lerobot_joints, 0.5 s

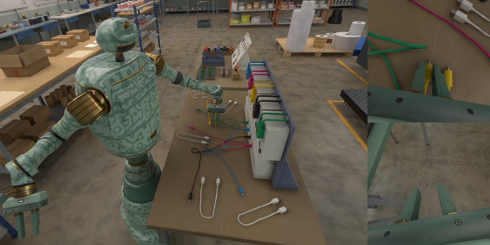R joints -50 -5 82 136 77 -79 26, 28 -591 1022, 38 -54 -75, -82 -57 0, 32. L joints -3 54 -3 88 121 -84 -60, 369 380 876, 19 -64 -74, -96 -29 1, 13. Torso joints 409. Base. Camera 653 -684 1674, -35 73 -58, 92 40 -5
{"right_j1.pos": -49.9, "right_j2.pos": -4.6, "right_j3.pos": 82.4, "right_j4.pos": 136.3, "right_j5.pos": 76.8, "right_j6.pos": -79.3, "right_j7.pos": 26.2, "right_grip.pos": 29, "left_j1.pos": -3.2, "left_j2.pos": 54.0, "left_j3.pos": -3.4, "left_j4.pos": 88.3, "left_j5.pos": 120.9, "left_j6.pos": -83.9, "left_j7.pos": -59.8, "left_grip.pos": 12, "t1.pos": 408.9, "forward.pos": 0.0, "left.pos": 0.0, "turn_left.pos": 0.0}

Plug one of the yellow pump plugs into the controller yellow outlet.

{"right_j1.pos": -50.1, "right_j2.pos": 0.9, "right_j3.pos": 82.9, "right_j4.pos": 136.6, "right_j5.pos": 79.2, "right_j6.pos": -83.0, "right_j7.pos": 30.0, "right_grip.pos": 29, "left_j1.pos": -4.0, "left_j2.pos": 56.2, "left_j3.pos": -2.4, "left_j4.pos": 90.9, "left_j5.pos": 122.3, "left_j6.pos": -84.0, "left_j7.pos": -57.6, "left_grip.pos": 0, "t1.pos": 409.3, "forward.pos": 0.0, "left.pos": 0.0, "turn_left.pos": 0.0}
